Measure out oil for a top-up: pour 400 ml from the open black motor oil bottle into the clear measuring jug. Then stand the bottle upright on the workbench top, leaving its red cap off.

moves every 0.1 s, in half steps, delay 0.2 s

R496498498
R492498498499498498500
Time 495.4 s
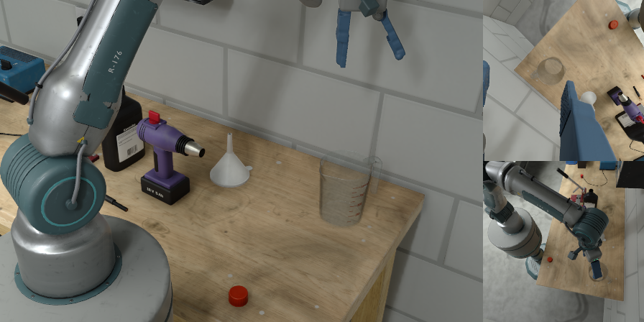C535 R552637528500600500400500504090e475558473

R486502500496498498500
R474504501491494497500
R465510502485490496500
R451514507481486494500
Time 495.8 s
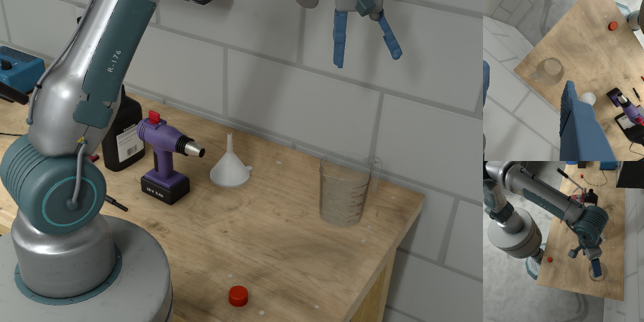C535 R551637529501600499400501503090e474558474

R438518508477484491500
R431518509475480488500
R430518507475478488500
R431520509475476488500
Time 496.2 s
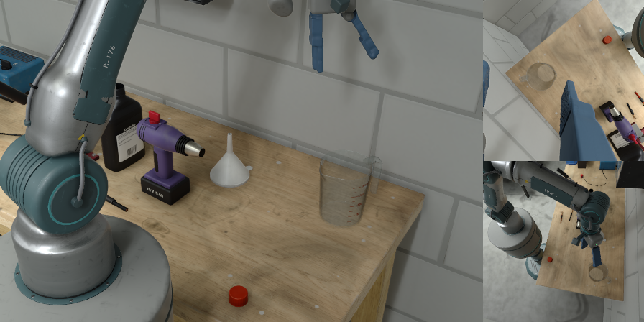C535 R540642531508598483401507491090e469556477

R434518509475474488500
R436518510477474487500
R438516508478474486500
R438516508480474485500
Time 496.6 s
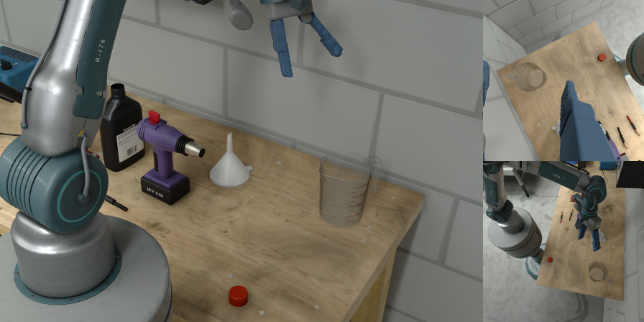C535 R526646533522592468405513471090e460554480

R440516507480472485500
R441514509481472486500
R444514509483472485500
R445514511483470485500
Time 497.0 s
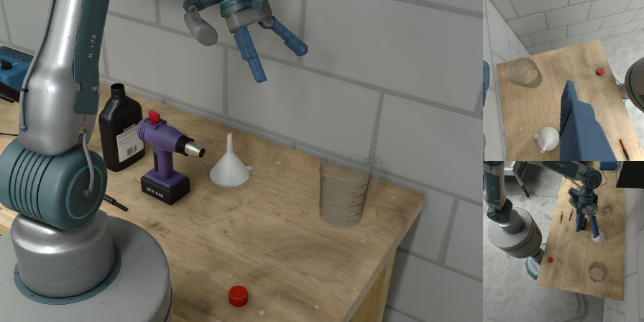C535 R513650536540583461415517450090e452554484

R446514510484470487500
R446514510485470486500
R447514512487470485500
R447514512488468486500
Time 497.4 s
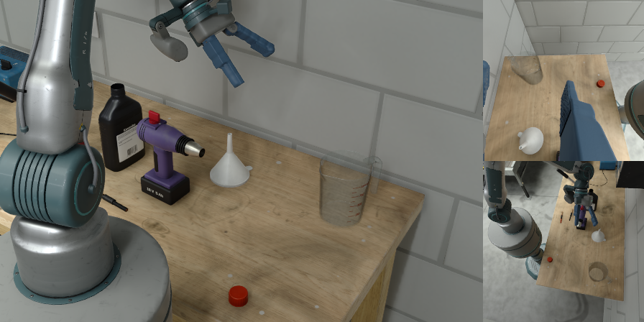C535 R501654539557573462430518431090e444554487

R450514512488468486500
R450514512488468486500
R451514514488468486500
R451514514490468485500
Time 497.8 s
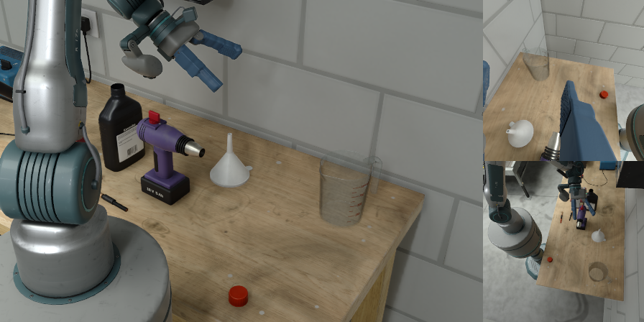C535 R491657542573562471451518415090e437554489

R450514515491468487500
R450514515491468487500
R451516517491466487500
R451518517492466488500
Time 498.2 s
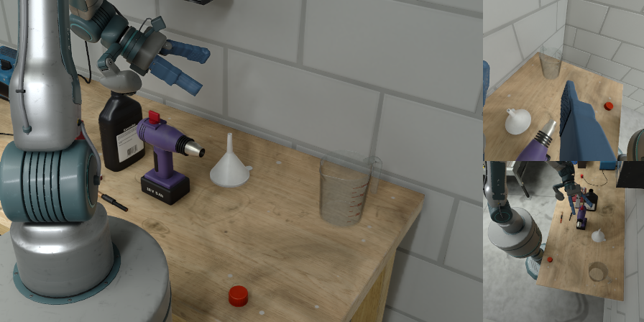C535 R480661546585552486475515404090e429555492

R451518517492466488500
R451518517495466489500
R449520521495466489500
R447520522493464490500
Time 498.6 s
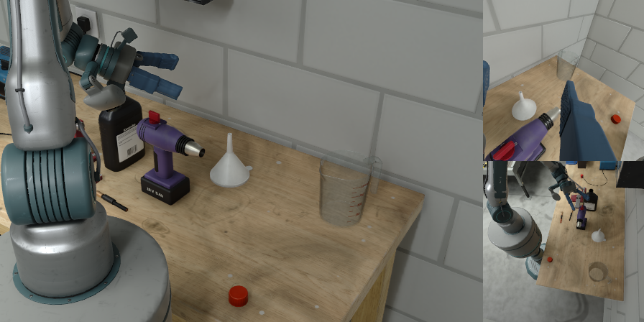C535 R469665550590543506502510400090e421557494

R448522523493464490500
R446524524494464492500
R445528526497464492500
R443530529498464494500
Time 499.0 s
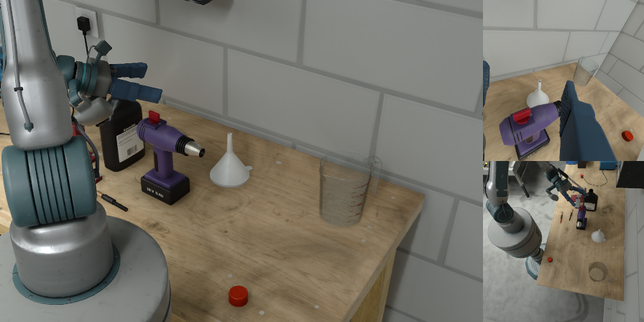C535 R457670555589536528528504404090e413560497

R441534531497462495500
R439538534497462495500
R439544539498462497500
R438552544498464501500
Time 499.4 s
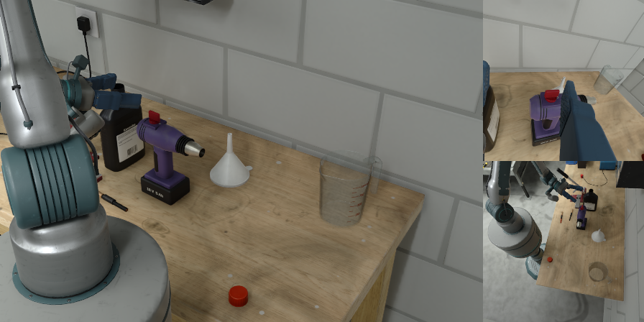C535 R444677562580533550553500415090e405565501

R440558551499466503500
R448556548499470503500
R461548541499478503500
R477536530499486503500
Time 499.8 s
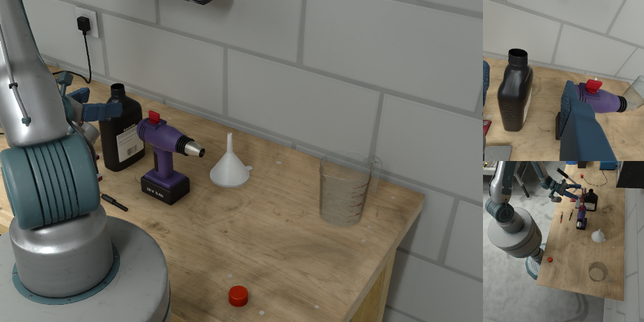C535 R431689572565533569573499432090e398574508

R489522520499492503500
R496510508499494503500
R498502501501498502500
R502498499
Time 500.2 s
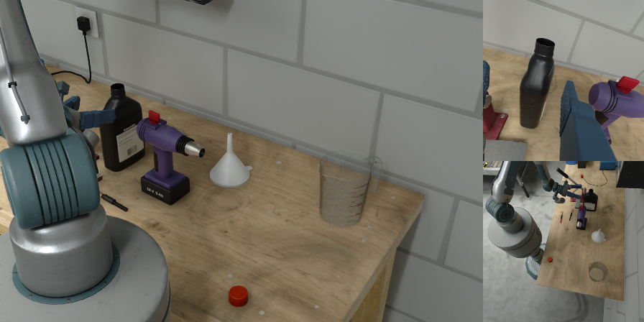C535 R426696578558534574579499439090e396581513

hold
hold
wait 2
R504494495
hold
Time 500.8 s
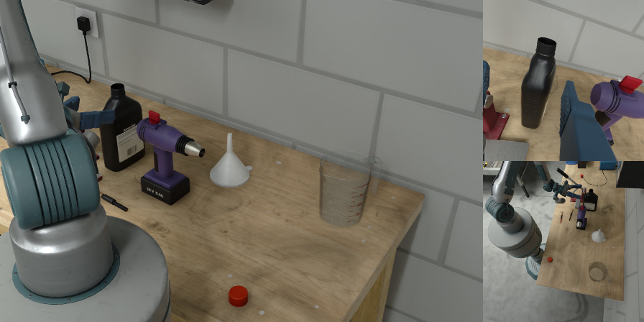C535 R425697579558534574579500439090e396581514

hold
hold
R504504502
R510510508
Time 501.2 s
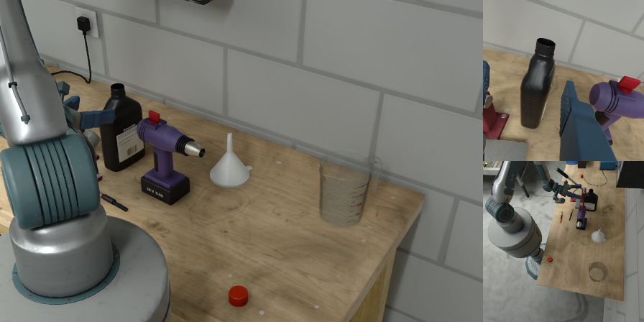C535 R426696578557534575579500439090e396581513

R516520516
R520530525
R522542536500498500500
R523548545
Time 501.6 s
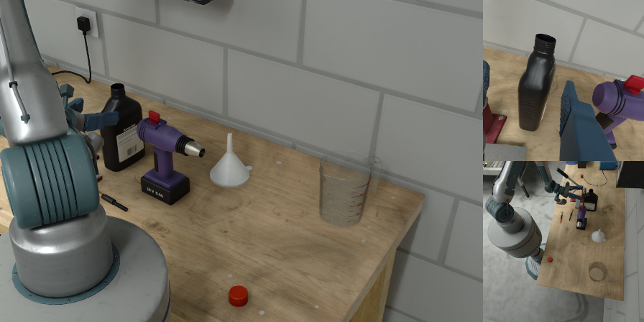C535 R427699580558534574579500439090e397584516

R526552545
R525552544500498500500
R519546538
R511536534
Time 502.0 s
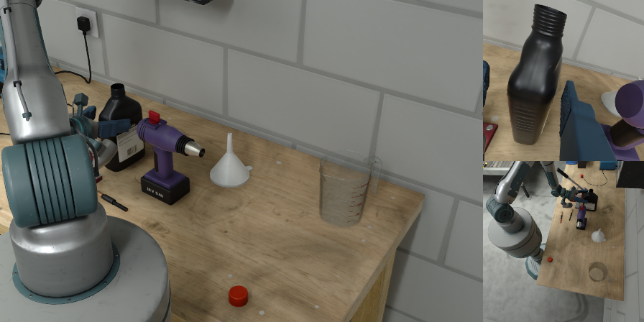C535 R433711591557534575579500439090e400594525

R504520524
R497508514
R496502505
hold
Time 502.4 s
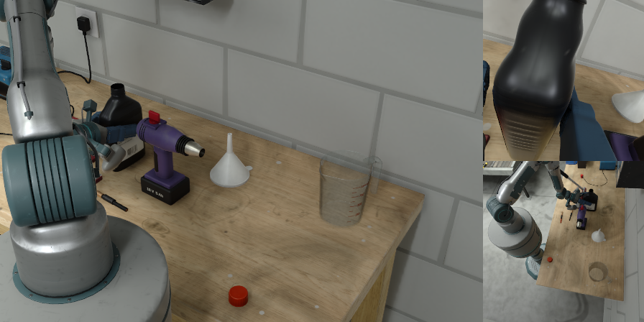C535 R434718598557534575580499440090e403603530

hold
R502498499500500500460
R502498499500500500460
R502498499500500500460
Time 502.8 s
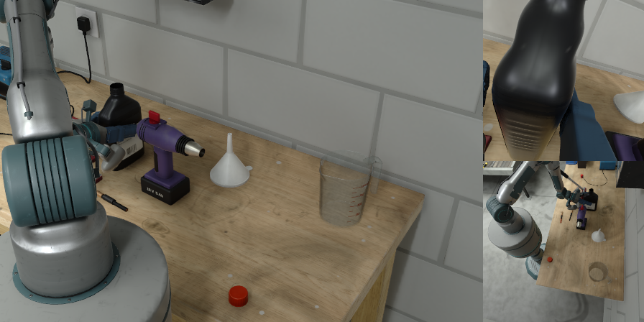C535 R434718598557534575580500440090e403603531

R501498497501500502460
R501498497501500502478
hold
R501496497
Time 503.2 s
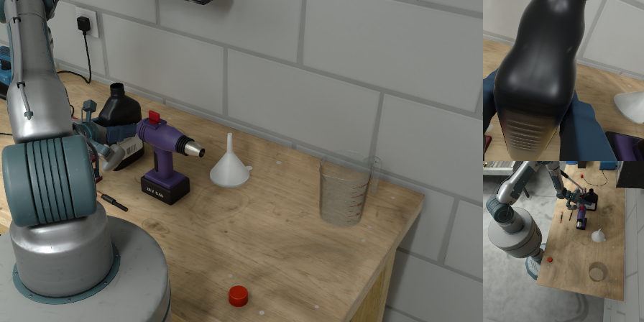C535 R434718598557534575580500440063e403604531

R501490497
R502478496
R503460498
R502448499501500502500
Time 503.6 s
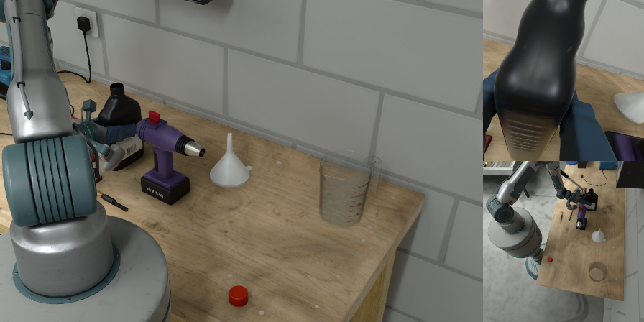C535 R434718598557534575580499440062e403603531

R501450497
R501464497
R501480497
R502490499
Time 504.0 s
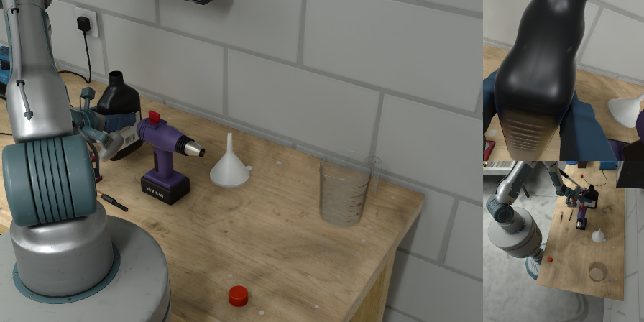C535 R434710598556535575580499440062e404595527

hold
hold
R505484497
R511474498503504501500
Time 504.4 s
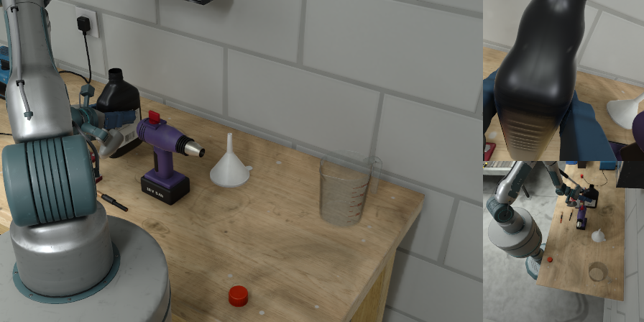C535 R434709598557534575580499440062e404594526

R518456498504506502500
R525442498501508502500
R535422498501512502500
R543406500503518501500
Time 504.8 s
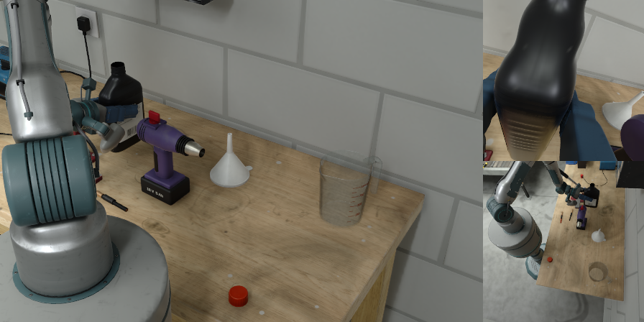C535 R436703598559534574578500438062e405591525

R549398498503520501500
R553398496503520501500
R560400488504520502500
R566406479504522502500
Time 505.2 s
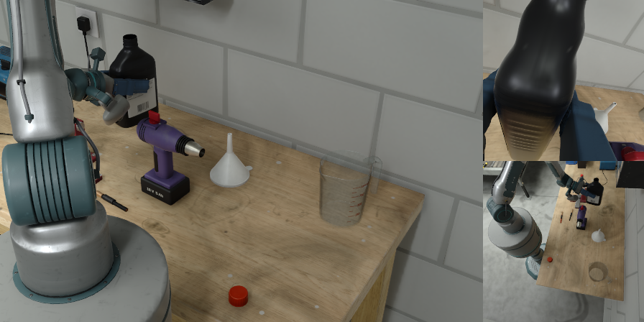C535 R446684598568534565570499428062e411578516

R572416468503522501500
R577428457502524499500
R584444445502524499500
R585458437502522499500
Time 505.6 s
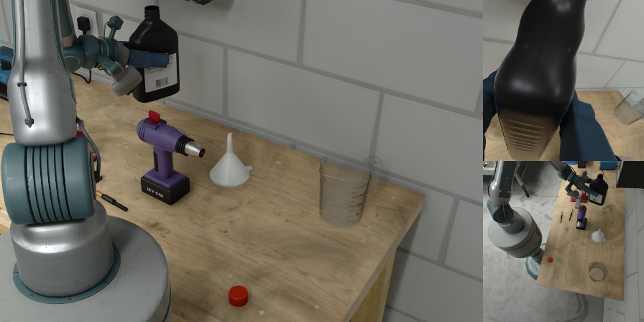C535 R460666594577535554557500418062e419566506

R587474429499520498500
R586486424495518496500
R584496421488518493500
R581504420483518492500
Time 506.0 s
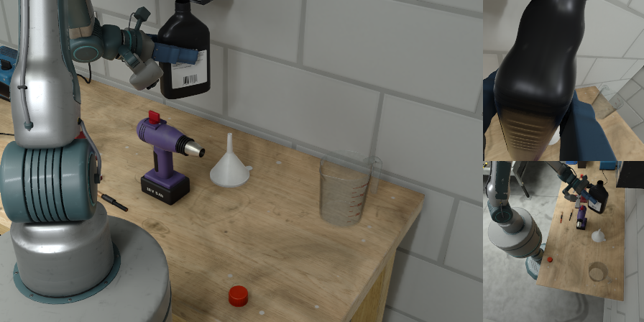C535 R479659580585534540544498410062e426560498

R580510421477516491500
R580514421473514489500
R578520420472514490500
R577522421472514490500
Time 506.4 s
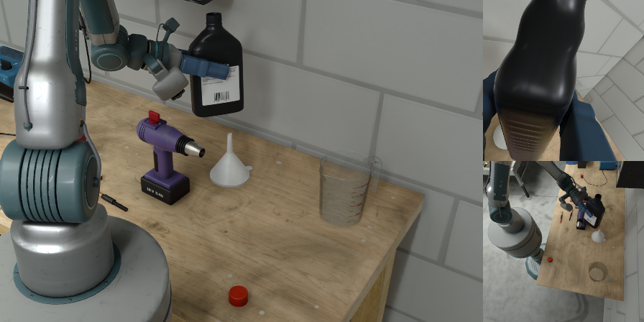C535 R497661564591534525532481407062e433558496

R575526422473512492500
R575530425474512494500
R575532425474512494500
R574536428474510494500
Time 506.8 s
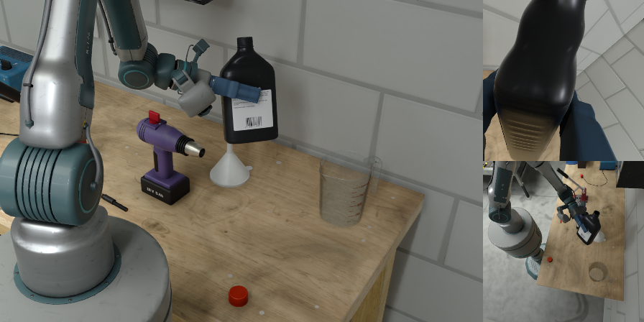C535 R514667547594532509522460411062e442561499

R572538429475510495500
R574538430475510495500
R575540432475510495500
R574542435473512496500
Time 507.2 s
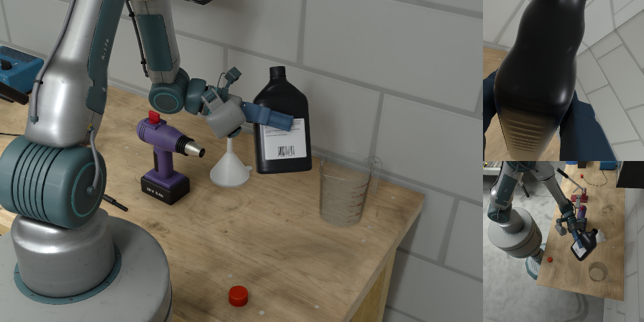C535 R531675532596528495513443419062e454567504

R575546439474512498500
R577546443474510498500
R574548445476508500500
R570546450477508499500
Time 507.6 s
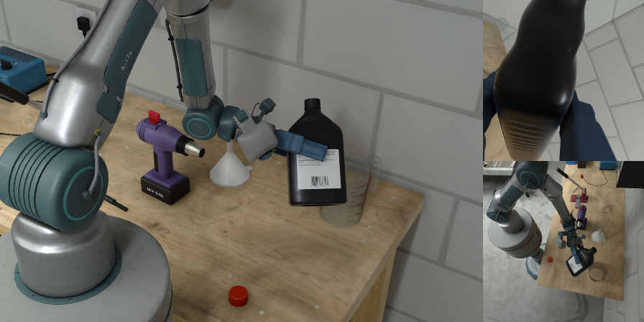C535 R548685519595524482505428431062e470577508

R558538461480508499500
R544528472486506500500
R529520482490504500500
R520514486493502500500
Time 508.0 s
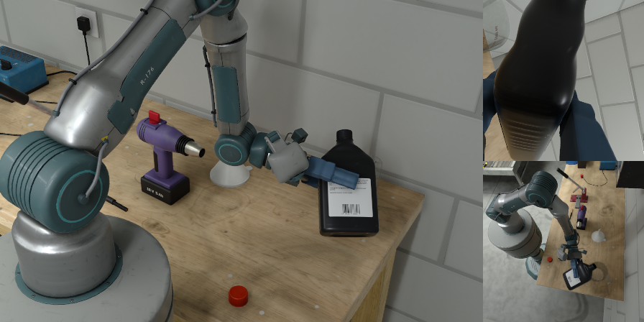C535 R563695509594520472500418443062e485589509

R510506493496500501500
hold
hold
hold
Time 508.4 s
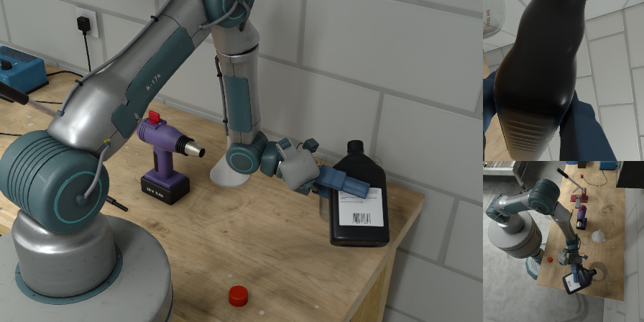C535 R567698507594519470500416446062e490594508

R497496499499500498500
hold
R496494498494500499500
R496492498487500499500
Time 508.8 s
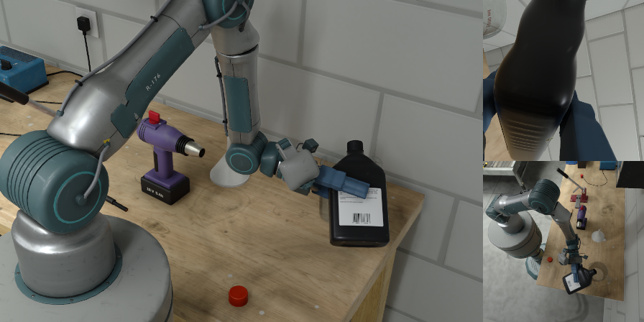C535 R567698507594518470500415447062e490594508

R498488497480500499500
R498482497473500499500
R499476498466500499500
R497472499463500499500
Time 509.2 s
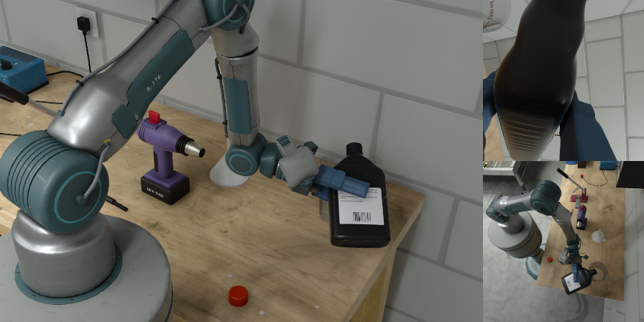C535 R567698507594515468500410456062e490596509

R496470501466500499500
R497472502473500499500
R498476501480500499500
R498482501486500500500
